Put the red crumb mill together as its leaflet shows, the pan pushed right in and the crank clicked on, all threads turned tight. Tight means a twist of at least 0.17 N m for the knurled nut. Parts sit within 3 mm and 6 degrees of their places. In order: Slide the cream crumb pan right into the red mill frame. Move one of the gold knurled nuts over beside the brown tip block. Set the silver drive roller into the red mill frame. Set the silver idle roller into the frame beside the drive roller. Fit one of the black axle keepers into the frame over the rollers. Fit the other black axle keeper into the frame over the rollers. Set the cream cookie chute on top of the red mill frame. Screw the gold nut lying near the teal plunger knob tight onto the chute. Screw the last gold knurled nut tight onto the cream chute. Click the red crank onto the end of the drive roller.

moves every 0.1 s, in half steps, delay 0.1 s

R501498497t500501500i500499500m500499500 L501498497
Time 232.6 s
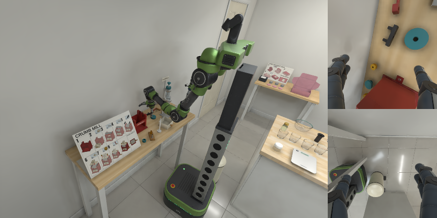C532 R601735711500600501555500584126t500425646i512574647m488574647e622663641 L480720586467588535577547456126t500575645i512426647m488426647e547676514

R494494497502500499500t500502501i500498501m500498501 L496494497503498501500
R479488495506502499500t500508503i500494502m500494502 L489484497505494502500
R456478485513502495500t500503501i500498501m500498501 L473468492511488503500
R429470470519504494500t500508503i500494502m500494502 L458448486519482506500
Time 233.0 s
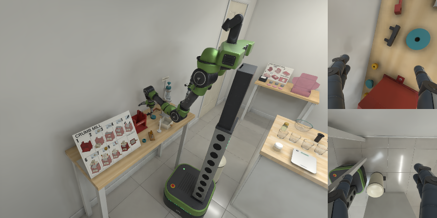C532 R599734711500600503555497583124t500429647i512571648m488571648e622663640 L479719586465587536577548458126t500575645i512426647m488426647e546676514

R415466448522504495500t500511503i500492502m500492502 L449434477525476505500
R410466426523504497500 L448428467530474504500
R418470408521502498500t500506501 L453426455531472503500
R429474395520502498500t500488496i500508497m500508497 L458428448533470503500
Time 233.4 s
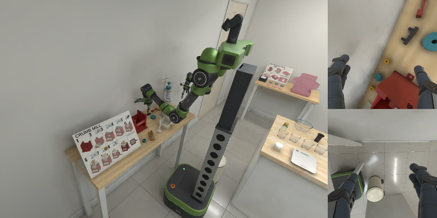C532 R583728701505598518557483581105t500440650i512563650m488563650e617673623 L469706581457579544581555480126t500575645i512426647m488426647e545676510

R443476386516500500500 L464430438532470501500
R451478381514500501500 L467434431531470499500
R459480379513500502500 L470438423530470497500
R467482377510500501500t500499499 L471442420529468495500
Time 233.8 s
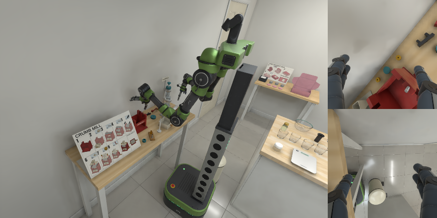C532 R573724681505596527557475578126t500427646i512571647m488571647e619680604 L462694570449570549583556507126t500575645i512426647m488426647e546678504

R473482374508498502500 L469444414529468495500
R475480375506498503500 L470446411528468494500
R480478374505498502500 L469448410527468492500
R484478374504500503500 L468450408527468490500
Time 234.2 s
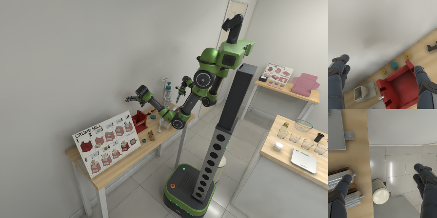C532 R568721659504595532556471577126t500427646i512572647m488572647e626682588 L456684555442564550581549532126t500575645i512426647m488426647e548679498

R487478375504500503500 L465452405526466488500
R489480374503500505500 L464452404526466488500
R489480374503498505500 L461450403524466489500
R489480374502498508500 L461450403523466488500
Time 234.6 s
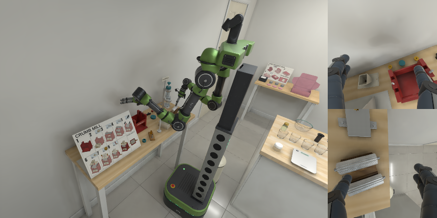C532 R565717637502594535557470577126t500427646i512572647m488572647e637681577 L449676538436561547575536555126t500575645i512426647m488426647e545679493

R487482375500500509500 L463446402523466488500
R486484373499500510500 L465444401525466487500
R483490375498500513500 L469440401525466487500
R478494375497498515500 L476436401525468487500
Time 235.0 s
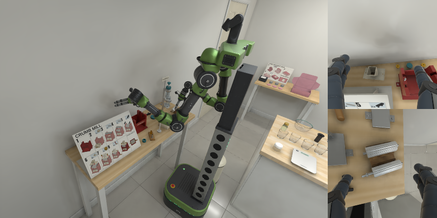C532 R562714617498593536558472576126t500427646i512572647m488572647e647680575 L442667523433560543566522572126t500575645i512426647m488426647e541677490

R475500377495498516500 L488436402526470488500
R472502377494496519500 L502438403527472490500
R468510378493494520500 L511448419521478493500
R467514379492492523500 L516462441516484496500
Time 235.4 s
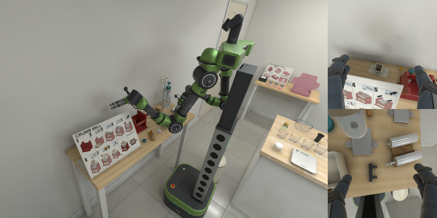C532 R556714596489593534559479578126t500427646i512572647m488572647e656678580 L440656505430559540553505585126t500575645i512426647m488426647e537675484

R465520380493492524500 L513478466
R462524384491490525500 L508490485504496500500
R461532389492486527500
R460538397492484527500
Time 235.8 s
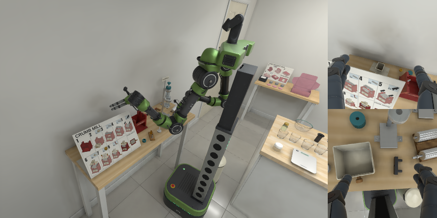C532 R549717575474592530558490581126t500427646i512572647m488572647e657678590 L441653499429558540549500587126t500575645i512426647m488426647e537675481

R464540422493486524500
R472536452
R484526479496496509500
R492514493
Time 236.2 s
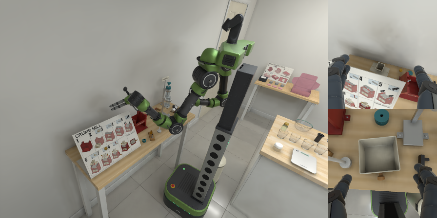C532 R542724562461589525553499585126t500427646i512572647m488572647e654678594 L441653499429558540548500588126t500575645i512426647m488426647e537675481

R499506498499498503500
R501502502
hold
hold
hold
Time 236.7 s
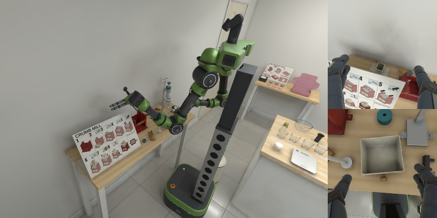C532 R542725562460588524552500586126t500427646i512572647m488572647e654678594 L441653499429558540548500587126t500575645i512426647m488426647e537675481

hold
R504498500 L505496502
hold
hold
L505498502
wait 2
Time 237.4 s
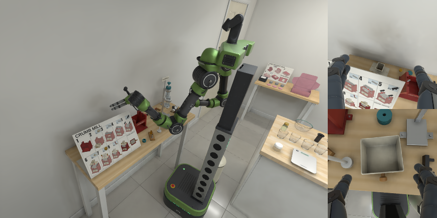C532 R542725562460588524552500586126t500427646i512572647m488572647e654678594 L442653499429558540548500587126t500575645i512426647m488426647e537675481

R499506503
R495516507
R488530511500502500500
R482538512
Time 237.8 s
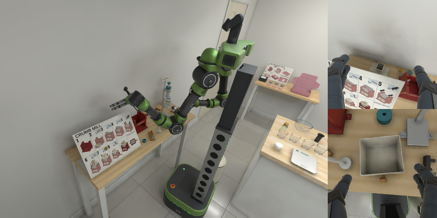C532 R541728563460588524552500585126t500427646i512572647m488572647e653678593 L442653499429558540548500587126t500575645i512426647m488426647e537675481

R482540512
R485534510
R490524507
R496516505
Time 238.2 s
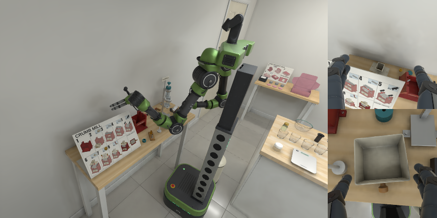C532 R537734564460588525552500585126t500427646i512572647m488572647e651679591 L442653499429558540548500587126t500575645i512426647m488426647e537675481

R499508503
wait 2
Rt500504500i500496500m500496500
Rt500512500i500488500m500488500
hold
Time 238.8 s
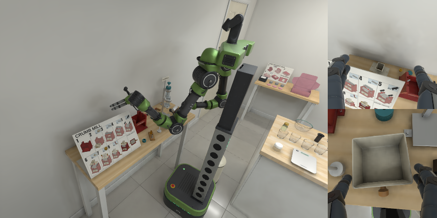C532 R537735565460588525552500585126t500428646i512571647m488571647e651679591 L442653499429558540548500587126t500575645i512426647m488426647e537675481

Rt500510500i500490500m500490500
Rt500508501i500495501m500495501
Rt500523502i500484502m500483502
R503498501t500538500i500472502m500472502
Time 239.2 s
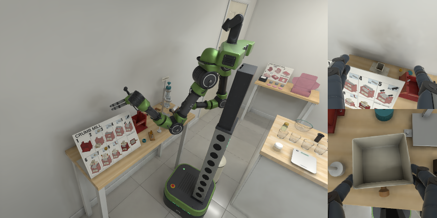C532 R537735565460588525552500585106t500438646i512561647m488561647e651679591 L442653499429558540548500587126t500575645i512426647m488426647e537675481

R503490501t500537499i500470501m500470501
R503482501t500538498i500468500m500467500
R503466501t500535498m500468500
R503458501t500533498i500470500m500469500
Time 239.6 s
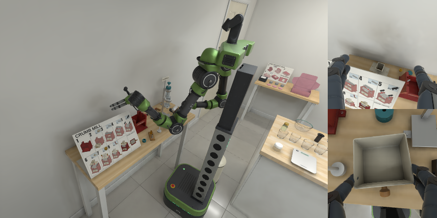C532 R537733565460588525552500585102t500441646i512561647m488561647e651679591 L442653499429558540548500587126t500575645i512426647m488426647e537675481

R503458501t500532499i500471500m500471500
R503468501t500530500i500473501m500473501
R503480501t500528500i500476501m500475501
Rt500526501i500478501m500477501
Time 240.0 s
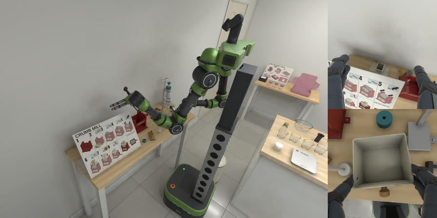C532 R537727565460588525552500585103t500441645i512560647m488560647e651679591 L442653499429558540548500587126t500575645i512426647m488426647e537675481

Rt500524501i500479501m500479501
Rt500523501i500480501
Rt500522501m500480501
R503496501t500521502i500481502m500481502
R504486498
R504470495499500498500t500521502i500482502
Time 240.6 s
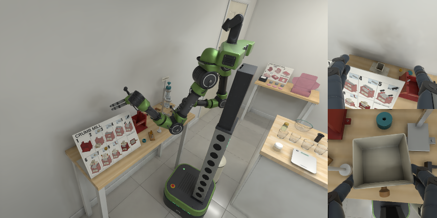C532 R537726565460588525552500585103t500440645i512560647m488561647e651679591 L442653499429558540548500587126t500575645i512426647m488426647e537675481

R506442485498500492500
R506414477497500486500t500523501i500481501m500480501
R506394469497500481500t500524501i500480501
R506386465496500480500
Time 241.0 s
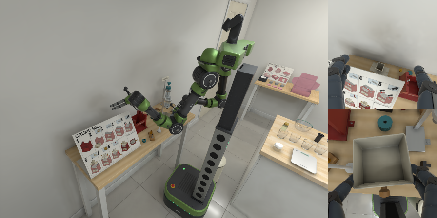C532 R537716562465591523552498585103t500440645i512560647m488561647e646680590 L442653499429558540548500587126t500575645i512426647m488426647e537675481

R502382462495502478500
R497382461496504480500t500523501i500481501
R482392455495508482500
R464408447494510485500
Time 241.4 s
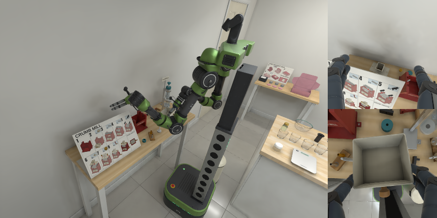C532 R537696555477595521553494585103t500440645i512560647m488560647e629682584 L442653499429558540548500587126t500575645i512426647m488426647e537675481

R443434437492512489500t500521502i500482502m500481502
R426458431491512491500
R418486428490510494500m500482502
R417504431489508497500m500481502
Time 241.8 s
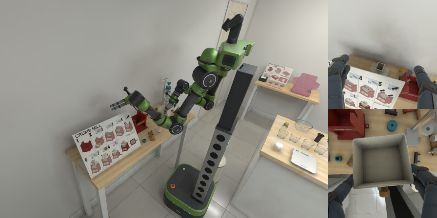C532 R528686546484597518558494581103t500440645i512560647m488561647e613680577 L442653499429558540548500588126t500575645i512426647m488426647e537675481

R424518434490506499500t500523501i500481501
R431526440490504499500i500480501m500480501
R443532445491502500500t500524501
R451536451493500499500t500523501
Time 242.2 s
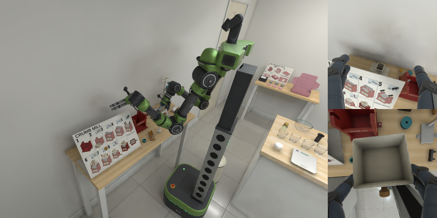C532 R512689533488598513561497579103t500440645i512560647m488561647e598676570 L442653499429558540548500587126t500575645i512426647m488426647e537675481

R460542460493500499500m500480502
R465548469495500498500
R465560478494502497500t500522502i500482502m500481502
R464572488495502496500
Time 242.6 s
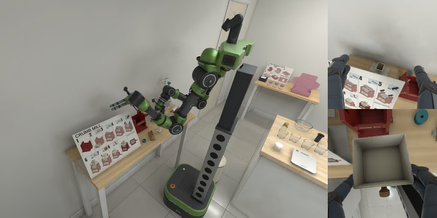C532 R505695526489599510562499579103t500440645i512560647m488561647e594674568 L442653499429558540548500587126t500575645i512426647m488426647e537675481

R460582497495504496500
R455588506497504495500
R457588512498504496500t500523501i500480501m500479501
R459578517497504499500
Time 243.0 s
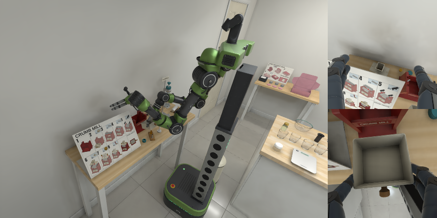C532 R498709525493599508563498578103t500440646i512561647m488561647e591672568 L442653499429558540548500587126t500575645i512426647m488426647e537675481

R471558518497502499500t500524501i500479501
R483536514
R491516509
Rt500523501i500481501
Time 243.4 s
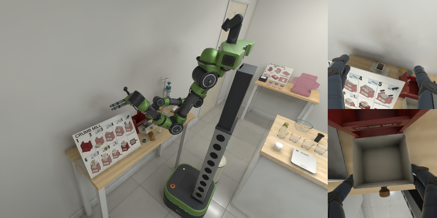C532 R491721527495600506564498577103t500440645i512560647m488561646e587670568 L442653499429558540548500587126t500575645i512426647m488426647e537675481

hold
hold
R498502505501500502500
R490506510502498504500t500522502m500480502
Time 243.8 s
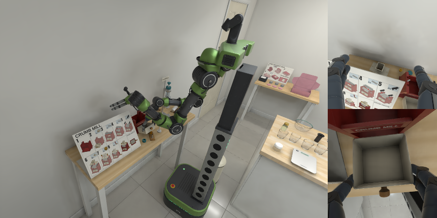C532 R491722528495600506564499577103t500440645i512560647m488561646e586670568 L442653499429558540548500587126t500575645i512426647m488426647e537675481

R484510516
R478512519
R481512519502500504500
R484512516504500507500t500524501
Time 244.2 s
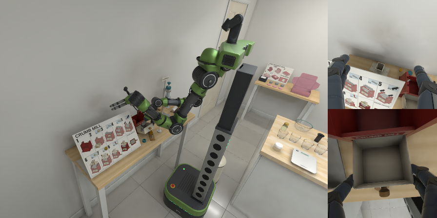C532 R488724531493600507564499577103t500440646i512560647m488560647e585670569 L442653499429558540548500587126t500575645i512426647m488426647e537675481

R493512508508500511500
R499512503513500516500
R504512500515500519500
R503512501516500521500
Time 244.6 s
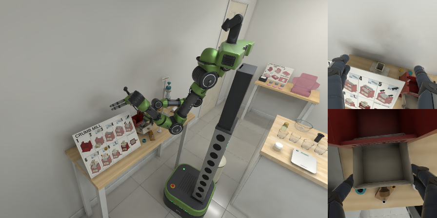C532 R486727532485598514564499577103t500440645i512560647m488561647e586670568 L442653499429558540548500587126t500575645i512426647m488426647e537675481

R500514504516500521500
R495514507515500519500
R490514510514500517500t500522502
R485512515513500516500
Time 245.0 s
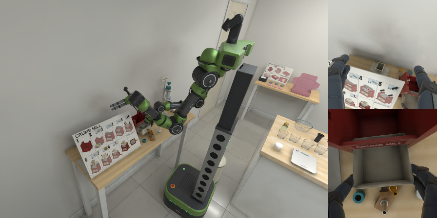C532 R484730533474594523564499577103t500440645i512560647m488561647e590672568 L442653499429558540548500587126t500575645i512426647m488426647e537675481

R481510519510500515500
R477508521509500513500
R477508521508500511500t500524501m500479502
R482508517508500511500
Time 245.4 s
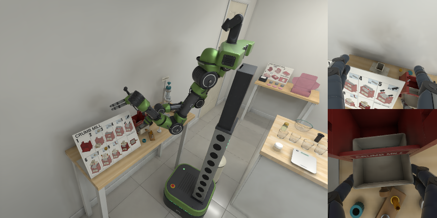C532 R480732536468590528564499577103t500440646i512560647m488561647e589672568 L442653499429558540548500587126t500575645i512426647m488426647e537675481

R489508513507500510500
R495506507507500508500
R499502503
hold
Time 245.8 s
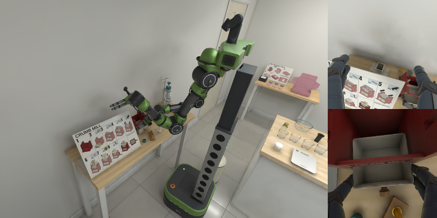C532 R478733539463587532564499577103t500440646i512560647m488561647e589671567 L442653499429558540548500587126t500575645i512426647m488426647e537675481

hold
R503500501t500517502i500485502m500484502
Rt500506501i500495501m500495501
Rt500499500i500501500m500501500
Rt500498500i500502500m500502500
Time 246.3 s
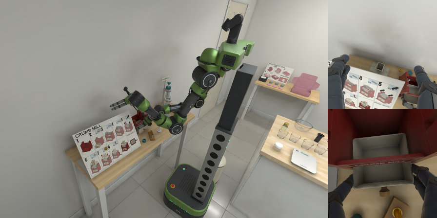C532 R478733539463587532564499577104t500440646i512561647m488561647e589671567 L442653499429558540548500587126t500575645i512426647m488426647e537675481

Rt500497500i500503500m500503500
Rt500496500i500504500m500504500
Rt500492500i500506500m500506500
Rt500494500i500504500m500504500
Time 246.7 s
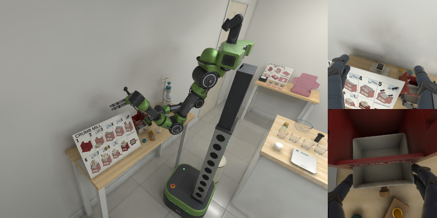C532 R478734539463587532564499577113t500435645i512565646m488566646e589671567 L442653499429558540548500587126t500575645i512426647m488426647e537675481

hold
hold
R503496501
R508488498
R512476493
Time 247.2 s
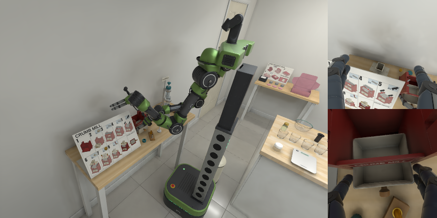C532 R478733539463587532564499577121t500430645i512569646m488569646e589671567 L442653499429558540548500587126t500575645i512426647m488426647e537675481

R522454486
R529436478500496500500
R531432469503488501500
R529440466504476500500
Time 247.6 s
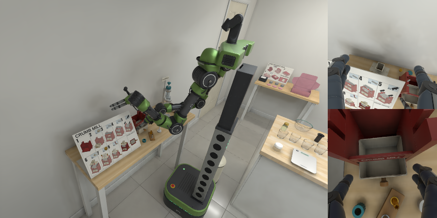C532 R482724535462587532562499578121t500430645i512569646m488569646e593673567 L442653499429558540548500587126t500575645i512426647m488426647e537675481

R523456467505468497500
R518468470506462494500
R513480475505458493500
R514488479503456494500
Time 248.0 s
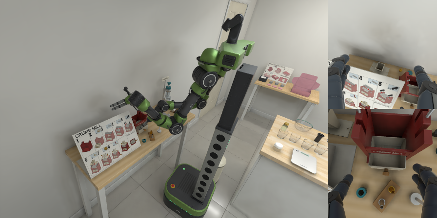C532 R485718529458587526543494590121t500430645i512569646m488569646e594674568 L442653499429558540548500587126t500575645i512426647m488426647e537675481

R514494483501458493500
R513498486501458493500
R514502488498458492500
R515504490498458492500
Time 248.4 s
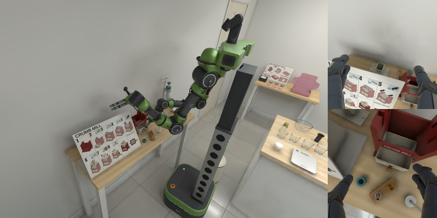C532 R487717526456589515518492598121t500430645i512569646m488569646e594674569 L442653499429558540548500587126t500575645i512426647m488426647e537675481

R518510490498460492500
R518512490497460495500
R520514491497462495500
R522516490497462495500
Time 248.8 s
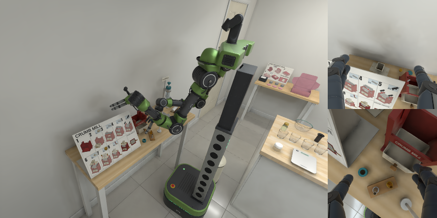C532 R489719524457590505496493600121t500430645i512569646m488569646e593674570 L442653499429558540548500587126t500575645i512426647m488426647e537675481

R522518490497462495500
R523518488495464496500
R524518485495464496500
R524520485496466497500
